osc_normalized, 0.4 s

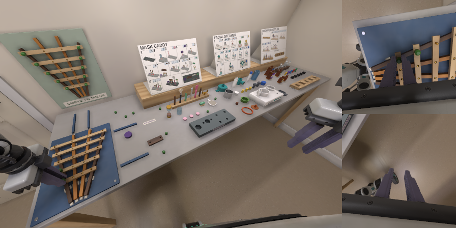R 289 -462 198, 1 0 -100, -62 -79 0, 30. L 338 402 43, 0 0 -100, 94 34 0, 14. Base. Head -7 45. Camera 150 -10 544, 70 -9 -71, -13 -99 0

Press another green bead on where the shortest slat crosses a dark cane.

[0.000, 0.000, 0.000, 0.000, 0.000, 0.000, 0.53, -0.003, 0.001, -0.027, 0.001, -0.011, 0.000, 1.00, 0.000, 0.000, 0.000, 0.000, 0.000]
